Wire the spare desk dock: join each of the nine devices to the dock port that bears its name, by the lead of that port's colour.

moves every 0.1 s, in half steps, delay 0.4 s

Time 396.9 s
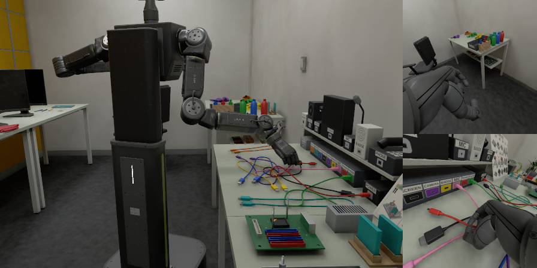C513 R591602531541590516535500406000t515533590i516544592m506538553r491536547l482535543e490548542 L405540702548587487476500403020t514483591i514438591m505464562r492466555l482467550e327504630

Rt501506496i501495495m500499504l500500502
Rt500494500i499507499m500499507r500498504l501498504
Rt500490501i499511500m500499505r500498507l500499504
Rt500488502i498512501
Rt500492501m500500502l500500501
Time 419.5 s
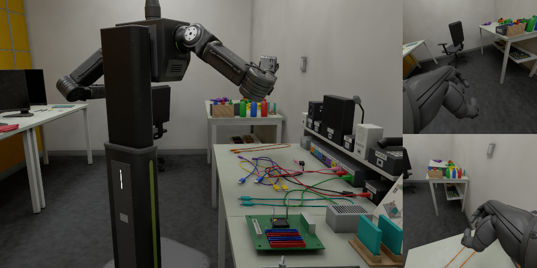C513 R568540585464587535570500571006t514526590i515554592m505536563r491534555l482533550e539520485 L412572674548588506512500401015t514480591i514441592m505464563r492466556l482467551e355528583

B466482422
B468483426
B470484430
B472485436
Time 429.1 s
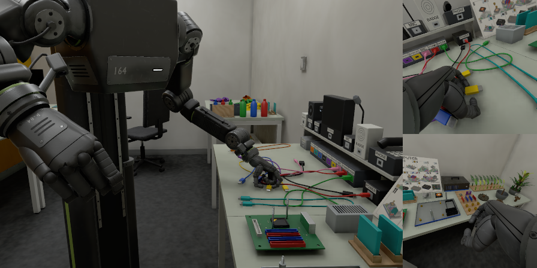C513 R473540330535587536572500431006t514526590i515554592m505536563r491534555l482533550e373520357 L554605480498590457400500505016t514481591i514441592m505463562r492466555l482467551e476534539

L504502502496518500500m500500501
L508502501496530502500
L508502501496538502500
L508504503496538502500r500500501
L508502505496530502500
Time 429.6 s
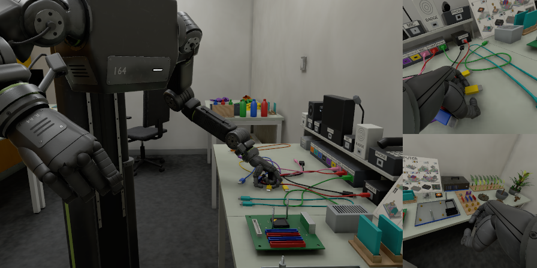C513 R473540330535587536572500431006t514526590i515554592m505536563r491534555l482533550e373520357 L554605480496590456400500510016t514481591i514441592m505463562r492466555l482467551e480532541

L506502504l501500499
hold
hold
hold
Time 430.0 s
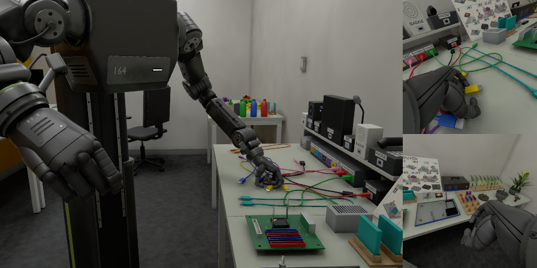C513 R473540330535587536572500431006t514526590i515554592m505536563r491534555l482533550e373520357 L555606480486589456405501531016t515481591i514441592m505463562r492467555l482467551e500520549

L500500500506502498500r499499501
L500500500514504495500
L502498500514510495500m499500500l500499500
L504498500510518497500
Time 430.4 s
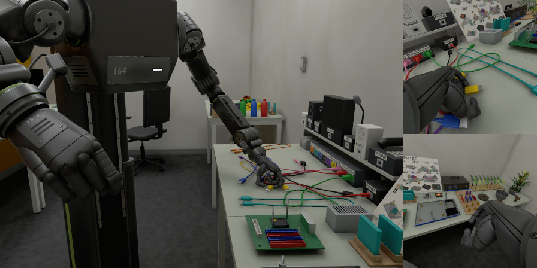C513 R473540330535587536572500431006t514526590i515554592m505536563r491534555l482533550e373520357 L556605481485589456406500533016t514480591i514441592m505463562r492467555l483467550e503518549

L506500500502520500500l500500501
L506502502498516502500
L504502504496510502500
Lr501500500
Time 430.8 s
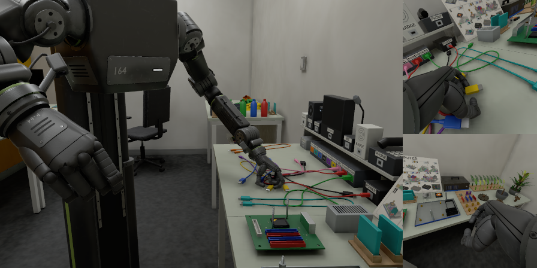C513 R473540330535587536572500431006t514526590i515554592m505536563r491534555l482533550e373520357 L556605481485592464408500539016t514480591i514441592m505463563r491466556l482467550e503519549

hold
hold
hold
Lt500497500i500503500m501500500
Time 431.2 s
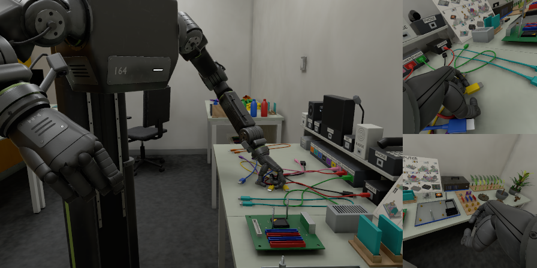C513 R473540330534587536572500431006t514526590i515554592m505536563r491534555l482533550e373520357 L557606481482591464411500546015t514480591i514441591m504463563r491466556l482467551e512513549

Lt500495500i500505500
hold
Li500499500
Lt500498500
hold
Lt500498500
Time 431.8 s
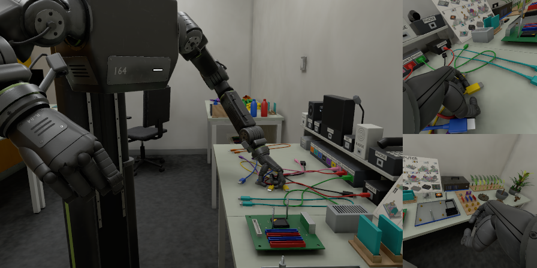C513 R473540330534587536572500431006t514526590i515554592m505536563r491534555l482533550e373520357 L557606481481591464411500546011t515477591i514444592m505463563r492466556l482467551e512513549

Lt500497500
hold
hold
hold
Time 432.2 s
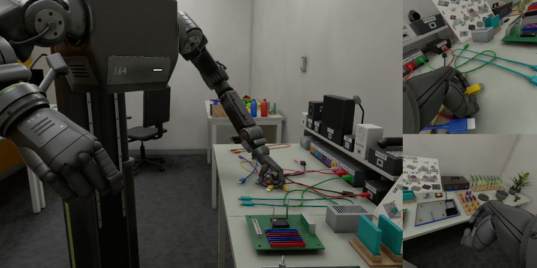C513 R473540330534587536572500431006t514526590i515554592m505536563r491534555l482533550e373520357 L557606481481591464411500546009t515475591i514442591m505463563r492466556l482467551e512513549

hold
Lt500499500
Lt500499498i501504498r500500499l500500499
Lt501488493i503515493m500500498r500500498l500500498
Lt503479486i505523486m500500497r500500497
Ll501500498
L498498498t503479486i504521487m500500497r500500498l501500498
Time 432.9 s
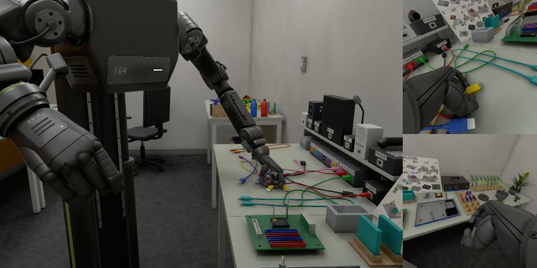C513 R473540330534587536572500431006t514526590i515554592m505536563r491534555l482533550e373520357 L557606481481591464411500546006t515471590i514443591m505463563r492466556l482467550e512513549

L498496496t503478485i505522486r500500498
L496484498t502477483i505523485m500500497r500500498l500500498
L496470500t502476482i505524484r499500498l500500498
L488450503498500502500t502475481i506524483m500500497r499500498
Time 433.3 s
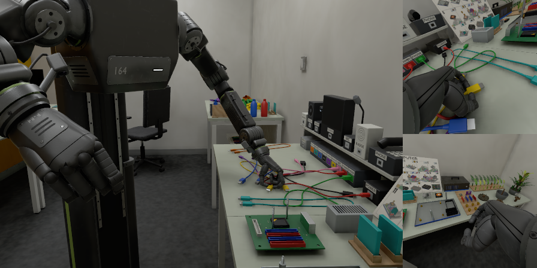C513 R473540330534587536572500431006t514526590i515554592m505536563r491534555l482533550e373520357 L557606481481591464411500546003t516470590i515446590m505463559r492466553l483467548e512513549

L475440506494498504500t503474480i506525482r500500498l500500498
L465444515490494503500t503474479i506526481m500500498r500499498
L458458523488488505500
L456468529486482505500t503473477i507526480m500499498r500499499l500499499
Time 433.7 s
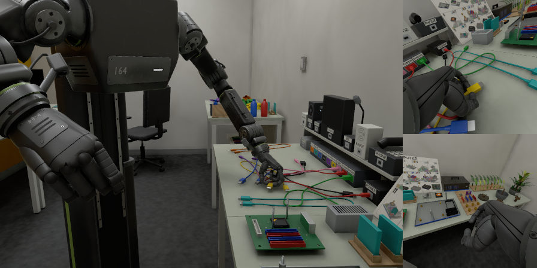C513 R473540330534587536572500431006t514526590i515554592m505536563r491534555l482533550e373520357 L556601481481591464411500546003t517470591i515446592m505463556r492466550l482467546e511511551

L461470535486474505500e398500518
L476466546488458503500e335538502
L490462557488444501500r500499499l500499499e297562475
L497460564490436499500e300570445
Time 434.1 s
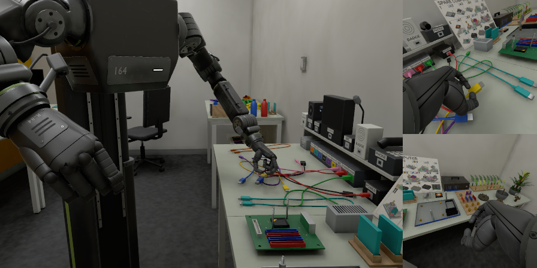C513 R473540330534587536572500431006t514526590i515554592m505536563r491534555l482533550e373520357 L549592484481588456408500540002t517470591i515446592m505463554r492465548l482467544e503504556

L501460566492432497500e323568421
L507464563492432497500
L516470559494432498500
L532480553496432496500e421590376
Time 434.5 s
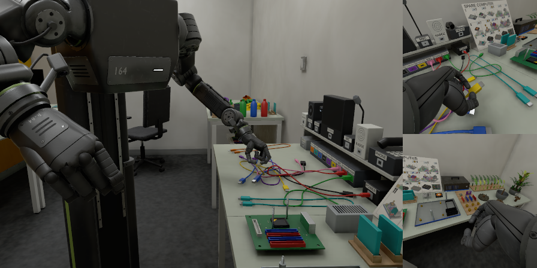C513 R473539330535587536572500431006t514526590i515554592m505536563r491534555l482533550e373520357 L547586493495584446401501510003t517469592i515446592m505462553r492465547l482465543e471512553

L549490546496430496500e460606363
L565500539498430498500e502608368
L576506534498430498500e535600382
L582510532500430498500e560588400
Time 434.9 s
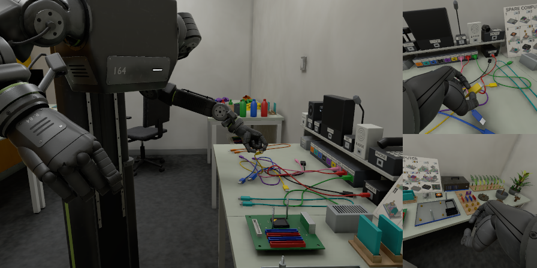C513 R473539330535587536572500431006t514526590i515554592m505536563r491534555l482533550e373520357 L550580504519582446405502469003t517469592i515446592m505462553r492464547l482465543e449525535

L586510531502430496500e577576415
L588508531502428496500e590564429
L592506531502430498500e607554444
L600508530504432500500e625544459
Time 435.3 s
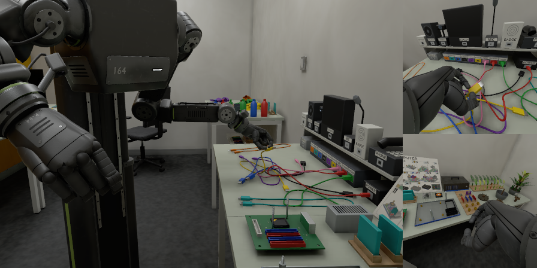C513 R473540330535587536572500431006t514526590i515554592m505536563r491534555l482533550e373520357 L563580511541581458426502432003t517469592i515446592m505462553r492464547l482465543e452543514

L610514526508438505500e649536461
L627522520509448515500e672522459
L635530512510462523500e686502460
L634536506508474529500
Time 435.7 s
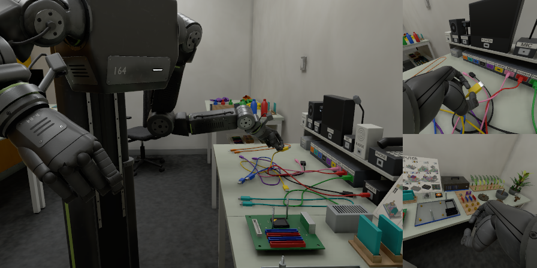C513 R473540330535587536572500431006t514526590i515554592m505536563r491534555l482533550e373520357 L579583517555581479461503408003t517469592i515446592m505462553r492464547l482465543e470553504

L618536505506482527500
L590540505504486520500
L562540505503488510500
L540540505502490504500
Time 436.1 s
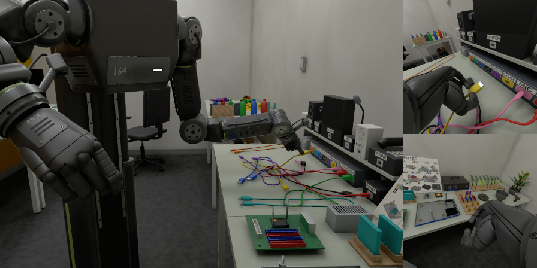C513 R473540330534587536572500431006t514526590i515554592m505536563r491534555l482533550e373520357 L603590520545589498487504401003t517469592i515446592m505462553r492464547l482465543e500554497

L524534504
L514522503500496500500
hold
hold
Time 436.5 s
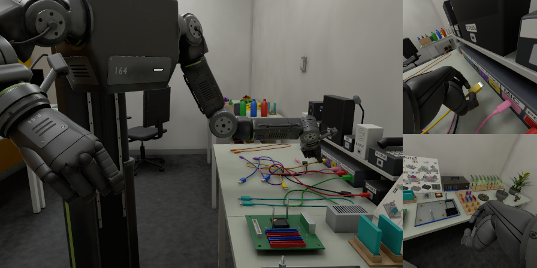C513 R473540330534587536572500431006t514526590i515554592m505536563r491534555l482533550e373520357 L614598521539592502495505400003t517469592i515446592m505462553r492464547l482465543e519549493

hold
L500500502
hold
hold
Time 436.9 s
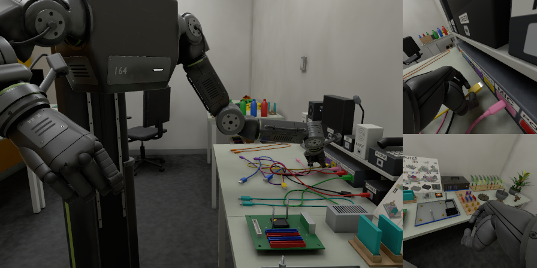C513 R473540330534587536572500431006t514526590i515554592m505536563r491534555l482533550e373520357 L615600521539592503496505400003t517469592i515446592m505462553r492464547l482465543e523547492

hold
L500496500496502504500
L502494498491504509500
L504492496485506515500
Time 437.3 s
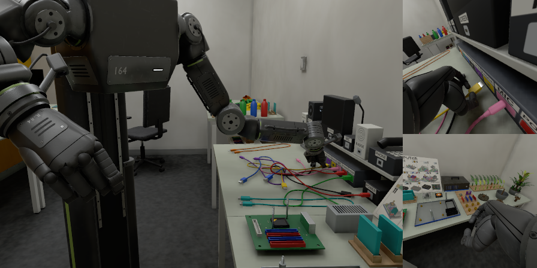C513 R473540330534587536572500431006t514526590i515554592m505536563r491534555l482533550e373520357 L615600521539592503496505400003t517469592i515446592m505462553r492464547l482465543e523547492

L504492494483506517500
L504492494485506517500
L502494496487506513500
hold
L500496500
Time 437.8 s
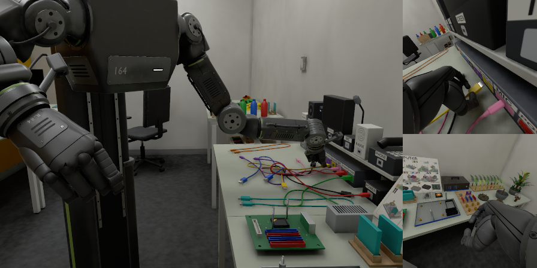C513 R473540330534587536572500431006t514526590i515554592m505536563r491534555l482533550e373520357 L616600520533594496493498400003t517469592i515446592m505462553r492464547l482465543e525546493

hold
hold
hold
L500498502504502502500
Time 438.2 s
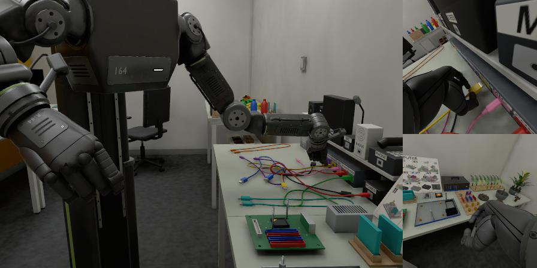C513 R473540330534587536572500431006t514526590i515554592m505536563r491534555l482533550e373520357 L616599519526596489491491401003t517469592i515446592m505462553r492464547l482465543e527544493

L502498502506504504500
hold
L502500500
L504498500502500500500
L506498500
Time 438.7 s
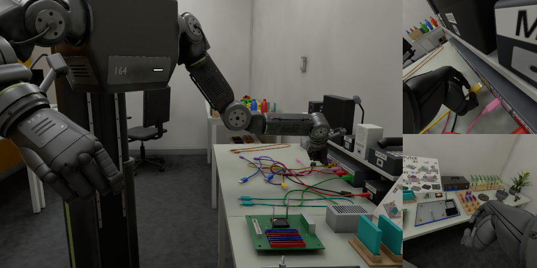C513 R473540330534587536572500431006t514526590i515554592m505536563r491534555l482533550e373520357 L616599519525596490490492401003t517469592i515446592m505462553r492464547l482465543e528544493

L506498502
L506498502
L508498501500500498500
L508498501
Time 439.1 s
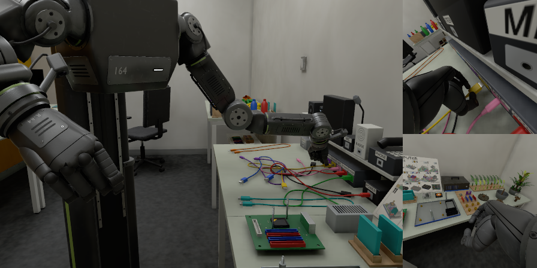C513 R473540330534587536572500431006t514526590i515554592m505536563r491534555l482533550e373520357 L617599519524597491489494401003t517469592i515446592m505462553r492464547l482465543e529543493

hold
hold
L506500500
hold
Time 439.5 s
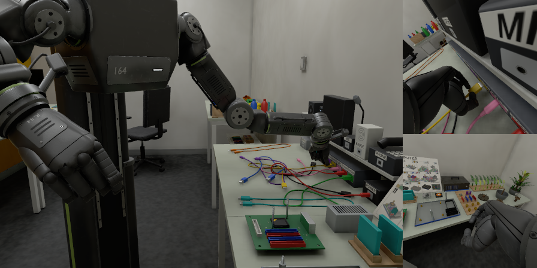C513 R473540330535587536572500431006t514526590i515554592m505536563r491534555l482533550e373520357 L618599519524597491489494401003t517469592i515446592m505462553r492464547l482465543e530543493

hold
hold
L506498500498500498500
L508498501
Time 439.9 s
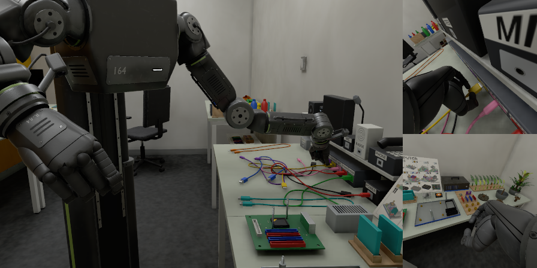C513 R473540330535587536572500431006t514526590i515554592m505536563r491534555l482533550e373520357 L618598519524597492489494401003t516469592i515446591m505462553r492464547l482465543e530542493

L510500501
L512500501
hold
hold
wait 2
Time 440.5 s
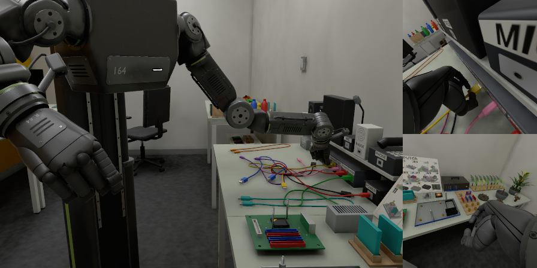C513 R473540330534587536572500431006t514526590i515554592m505536563r491534555l482533550e373520357 L619598519525596491490494401003t516469592i515446592m505462553r492464547l482465543e531542493

L502500500
hold
hold
L502498500498500502500
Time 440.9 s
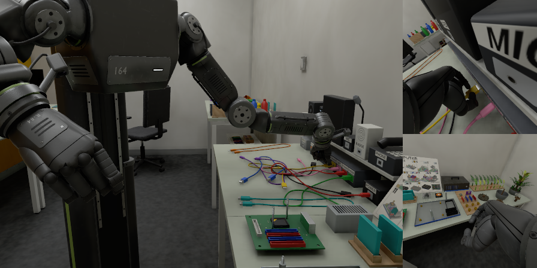C513 R473540330534587536572500431006t514526590i515554592m505536563r491534555l482533550e373520357 L619598519525596491489494401003t516469592i515446591m505462553r492464547l482465543e531542493

L502496500496500502500
L506496498
L508498499
L512498499
L512500499
Lt503477480i505523483r499499499
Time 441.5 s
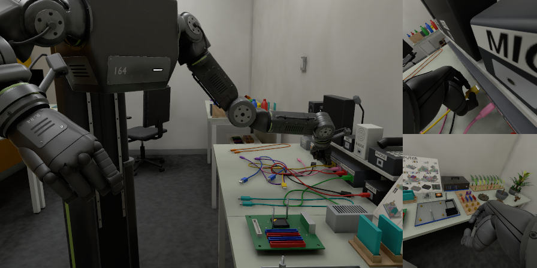C513 R473540330534587536572500431006t514526590i515554592m505536563r491534555l482533550e373520357 L620598519524596490490492401003t517469592i515446591m505462553r492464547l482465543e532541493

Lt503480483i505520486
Lt498504503i499497504m500501504r500501504l501501503
Lt498501502i500502503m500501510r500502509l501502507
Lr500502508
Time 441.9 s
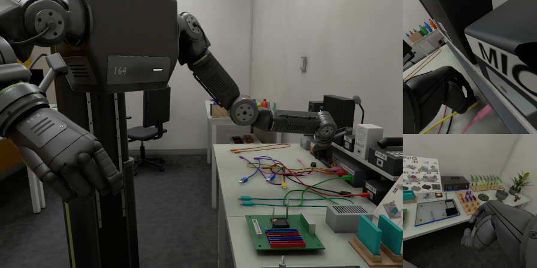C513 R473540330534587536572500431006t514526590i515554592m505536563r491534555l482533550e373520357 L622598518524596489490492401000t517462587i516454588m505462553r492464547l482465543e534540493

Lt499499501i501504501
R496500500500502500500i500499500 L492494501t500494497i501505497m500500499r500500499l500499500
R484502499500508500500t501503498i501496498m500500499 L472482500t500496498i500502498m500500497l500500498
R470504498500516500500t501500500i500499500 L450470500i500502498r500500497
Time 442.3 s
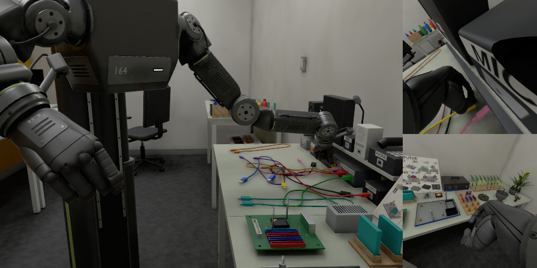C513 R473540330534587536572500431006t514526590i515554592m505536563r491534555l482533550e373520357 L622598519524596489490492401000t515464590i516454592m505464559r492466553l482467547e534540493

R456508499500522500500t500499500 L430458497500502500500m500500497l500500498e424548492
R444512496500530500500m500500501 L425448490500508498500r500499498e422548474
R430516493500540500500 L434440477500520498500l500499499e425540458
R419518490500548500500 L447434460500534496500e432532465
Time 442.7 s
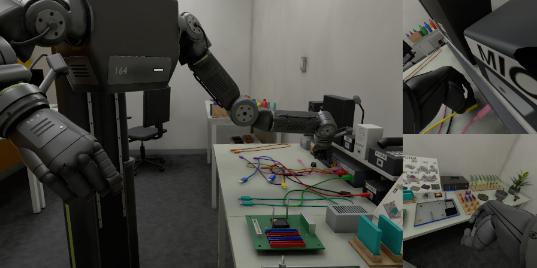C513 R471540330536587535569500428004t515527589i515552591m505536562r491534555l482533550e371521359 L618595518524596489489492401000t515464591i516455592m505463560r492466553l482467548e529543493

R411520489500552502500 L462424443500548494500
R407520489498554502500 L469418431501560492500e447520486
R404520491498556502500 L471412426499566492500e461514455
R404522491500556502500 L474408422497568492500e484500398
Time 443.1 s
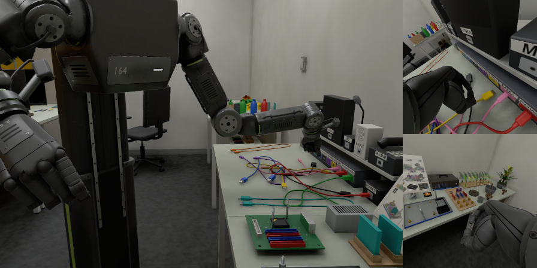C513 R460543328543586526551500414006t515526590i515553592m505536563r491534555l482533550e366526373 L606585515525596487479492403000t515464591i516455592m506463558r492465551l482466546e515551488

R405522489500556502500 L474406422497568492500e515472333
R409522487500556502500 L476410424497568492500t500498499i500502499e549422279
R411522489500554502500 L471420428497564492500e580358257
R415520490500552502500 L469430428496564494500i501502499e601292273
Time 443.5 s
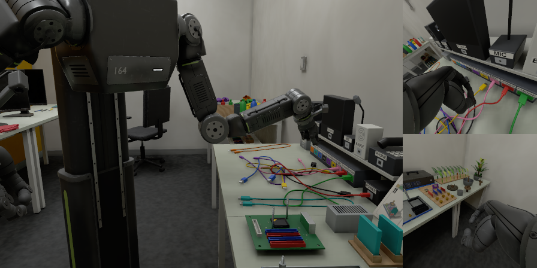C513 R445546326548587511523500403006t515526590i515553592m505536563r491534555l482533550e363530392 L601572503523595479448493415000t515464591i516455592m506463558r492465551l482466546e508554480

R414520492500552502500 L462444425496564496500e610240322
R414520492500554502500 L456454420494566498500e605212386
R410522491500554500500e525516546 L448464416494568500500e590214453
R410522491500556500500e508500533 L444468412492570499500e572238505
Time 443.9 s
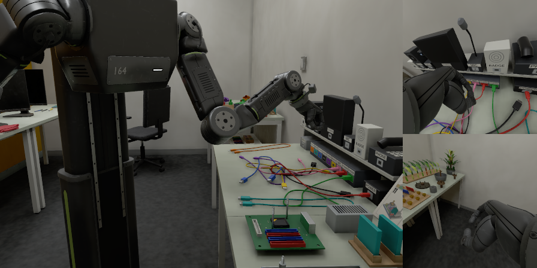C513 R429550323549587495490500401006t515526590i515553592m505536563r491534555l482533550e365533407 L597556490518593467418496443000t515464591i516455592m506463557r492465551l482466546e520533440

R408520491500556500500e491486519 L442472411490572499500e553276540
R409520489500556502500e491488511 L442472413490572499500e536318557
R413520489500554502500e492490501 L442472415490572501500e522358558
R419520490502550502500e498498498 L444472418490570501500i500501499e510390551
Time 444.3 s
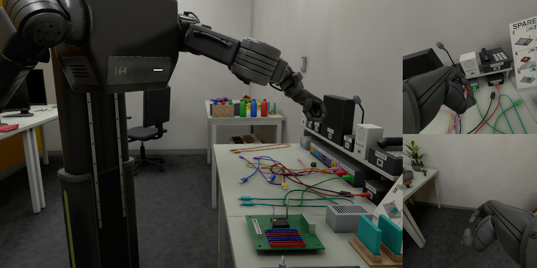C513 R413554320544587480458500409006t515526590i515553592m505536563r491534555l482533550e368535416 L589548476507591460402498479000t515464591i516455592m505463557r492465551l482466546e536485427

R432516491500544500500e506506494 L449476426490564501500e503414544
R446514492500536500500 L457478437490556501500e501432540
R460510495500526502500e507508492 L467484453492542501500i500502499e500452532
R468506496500520502500e499500492 L478488468496530502500e498468522
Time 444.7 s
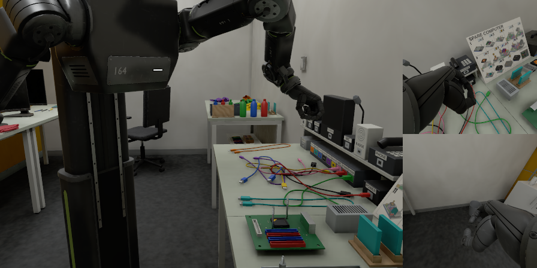C513 R395558318533588465428500431006t515526590i515553592m505536563r491534555l482533550e367533418 L576543459487589456404499527000t515464591i516455592m505463557r492465551l482466546e541457436

R480502499 L487492485498516502500
R490500499500506500500 Lt500498498
R498500502
hold
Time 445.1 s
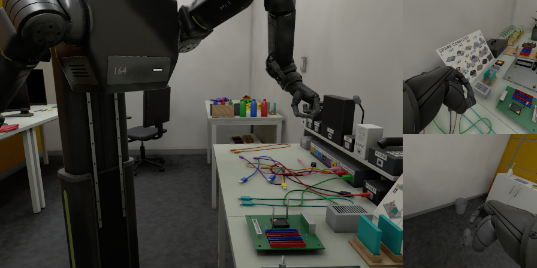C513 R387560316527588460417500445006t515526590i515553592m505536563r491534555l482533550e368534417 L570540450475587458414500551000t515464591i516454592m505463557r492465551l482466546e540447441

hold
L500500502
hold
B499503505
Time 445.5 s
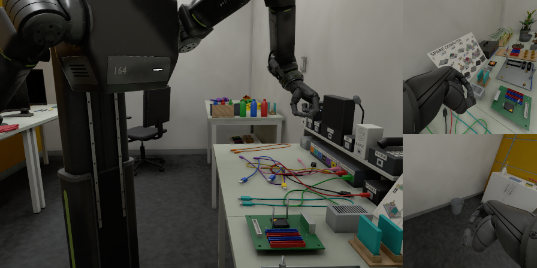C513 R385560316525588459415500448006t515526590i515553592m505536563r491534555l482533550e368534416 L569540448473587459417500555000t515464590i516454592m505463557r492465551l482466546e540446442

B496508515
Lt500498499 B493513526
B490518536
B488523546
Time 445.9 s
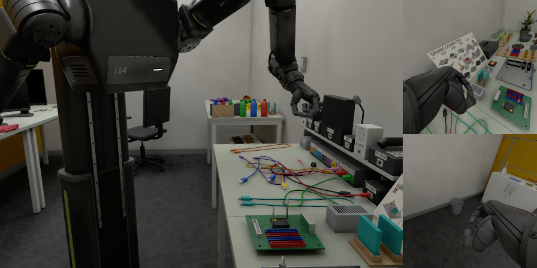C513 R387560315525588460415500447006t515526590i515553592m505536563r491534555l482533550e368534416 L569540450473587458416500554000t515464590i516454592m505463557r492465551l482466546e540446442

B485528555
B482532562
B480535568
B479536573
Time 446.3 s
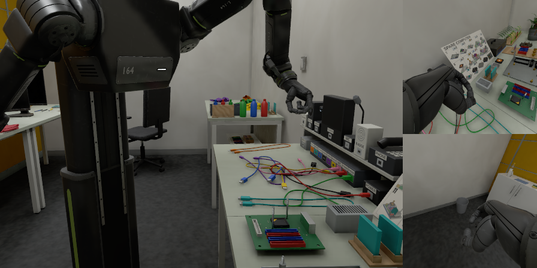C513 R402560319529588462421500439006t515526590i515553592m505536563r491534555l482533550e374534418 L570540471477587456411500546000t515464590i516454592m505463557r492465551l482466546e543446461

B478538577
B477539580
B477540580
B477539579
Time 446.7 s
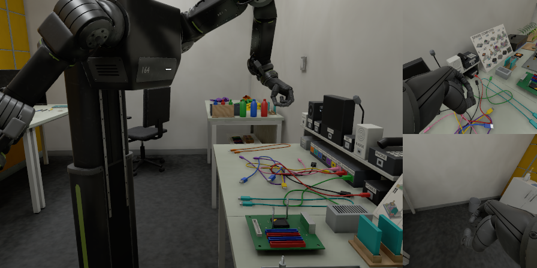C513 R432560331536588469435500424006t515526590i515553592m505536563r491534555l482533550e384534422 L566540513486587452404500527000t515464590i516454592m505463557r492465551l482466546e541446498

B478538577
B479537573
B481534568
B483531562
